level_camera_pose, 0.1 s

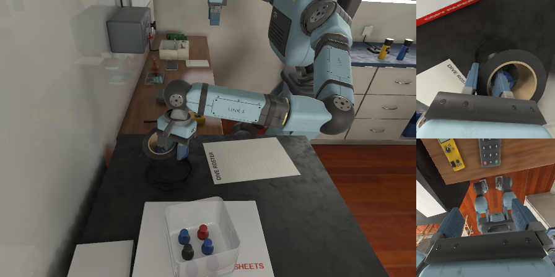R 37 259 1185, 0 100 0, -5 0 100, 94. L -68 479 563, -6 99 -9, -91 -2 41, 28. Camera 604, 3 61 80, 100 -5 0
R509565546500600500495500600094 L483620391494599491409498541028

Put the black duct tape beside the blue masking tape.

L473619395498600497405499531000
